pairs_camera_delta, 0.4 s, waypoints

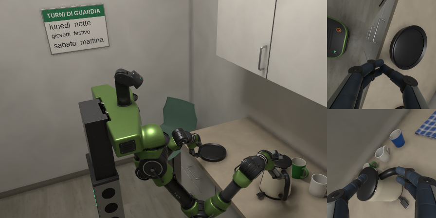R 556 273 1306, 81 37 46, -11 86 -49, 63, tips 0 -40 145, 12 39 147, -12 40 147. L 208 269 1674, 30 72 63, 74 -59 32, 0, tips 0 5 144, 12 -3 146, -12 -3 146. Camera 2007, -5 -89 -46

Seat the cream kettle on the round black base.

R: position x=-35 y=+116 z=+15 rotation rx=-2.1 ry=+15.8 rz=-27.4 grip=+1 index index_x=+0 index_y=+0 index_z=+0 middle middle_x=+0 middle_y=+0 middle_z=+0 | L: grip=+1 thumb thumb_x=+0 thumb_y=+0 thumb_z=+0 index index_x=+0 index_y=+2 index_z=-1 middle middle_x=+0 middle_y=+2 middle_z=-1
